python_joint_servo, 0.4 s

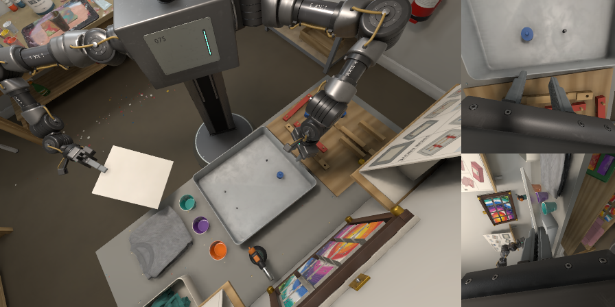R joints 50 101 -99 114 17 33 -32, 384 -450 199, 63 71 -31, -14 -29 -95, 3. L joints 103 46 -125 109 -55 4 -115, 490 307 115, 2 -16 -99, -100 -7 0, 40. Torso joints 771. Base. Camera 757 89 915, -39 -4 -92, 22 97 -14
right.servo_j([0.864, 1.762, -1.726, 1.993, 0.305, 0.582, -0.566])
right.gripper.move(0.003)
left.servo_j([1.795, 0.797, -2.176, 1.895, -0.957, 0.076, -2.014])
left.gripper.move(0.040)
torso.move(0.771)
base.move(0.000, 0.000, 0.000)

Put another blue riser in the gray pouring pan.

right.servo_j([0.861, 1.753, -1.737, 1.987, 0.318, 0.581, -0.569])
right.gripper.move(0.000)
left.servo_j([1.748, 1.028, -2.147, 1.970, -1.079, -0.021, -2.256])
torso.move(0.775)
